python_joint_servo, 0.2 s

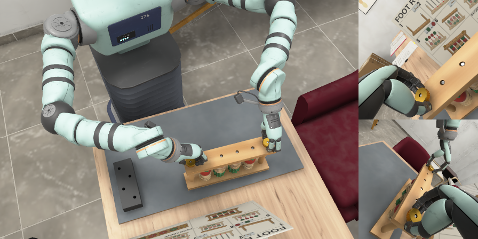R joints 93 43 -57 72 122 -80 -3, 628 -44 168, 0 0 -100, 31 95 0, 25, tips 13 20 104, 18 58 105, 3 57 105. L joints 101 60 -78 85 94 -71 63, 676 182 166, 0 1 -100, -99 16 1, 25, tips 12 -21 105, 19 -58 106, 4 -58 105. Torso joints 154. Camera 990 -202 1077, -47 18 -86, 43 90 -5
right.servo_j([1.630, 0.743, -0.990, 1.253, 2.122, -1.405, -0.049])
right.gripper.move(0.025)
right.move_thumb(0.013, 0.020, 0.104)
right.move_index(0.018, 0.058, 0.105)
right.move_middle(0.003, 0.057, 0.105)
left.servo_j([1.771, 1.054, -1.359, 1.475, 1.638, -1.235, 1.106])
left.gripper.move(0.025)
left.move_thumb(0.012, -0.021, 0.105)
left.move_index(0.019, -0.058, 0.106)
left.move_middle(0.004, -0.058, 0.105)
torso.move(0.154)

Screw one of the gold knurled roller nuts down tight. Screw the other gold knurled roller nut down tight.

right.servo_j([1.632, 0.701, -0.957, 1.163, 2.222, -1.500, -0.214])
right.gripper.move(0.009)
right.move_thumb(0.013, 0.024, 0.104)
right.move_index(0.018, 0.056, 0.105)
right.move_middle(0.003, 0.056, 0.105)
left.servo_j([1.796, 1.044, -1.390, 1.492, 1.596, -1.293, 1.297])
left.gripper.move(0.009)
left.move_thumb(0.014, -0.029, 0.102)
left.move_index(0.017, -0.051, 0.104)
